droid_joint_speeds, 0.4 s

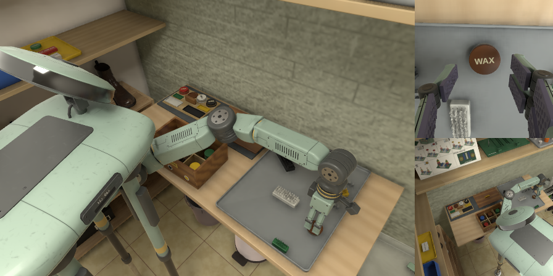R joints 50 110 94 62 71 96 -5, 309 -627 72, 0 0 -100, -95 30 0, 64. Torso joints 593. Base. Camera -213 -560 864, 64 35 -69, 41 -91 -8

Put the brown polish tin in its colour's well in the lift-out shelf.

[-0.04, -0.09, 0.05, 0.12, 0.05, -0.12, -0.06, 0.47, 0.000, 0.000, 0.000, 0.000]
